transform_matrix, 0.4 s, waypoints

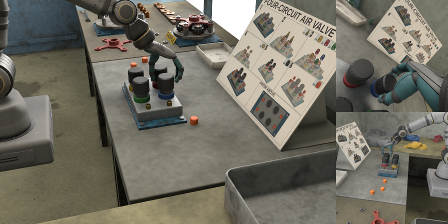R 510 -35 99, -1 0 -100, 95 -31 -1, 54, tips 12 6 105, 21 73 106, 5 73 106. Base. Camera 253 -1029 562, 22 84 -49, 96 -27 -2
matrix: 0.313 0.950 -0.011 0.510 0.950 -0.313 0.003 -0.035 0.000 -0.011 -1.000 0.099; gripper: 0.054; thumb: 0.012 0.006 0.105; index: 0.021 0.073 0.106; middle: 0.005 0.073 0.106
base: 0.000 0.000 0.000

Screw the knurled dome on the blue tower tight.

matrix: -0.362 0.932 -0.001 0.512 0.932 0.362 0.004 -0.036 0.004 0.001 -1.000 0.100; middle: 0.005 0.074 0.106
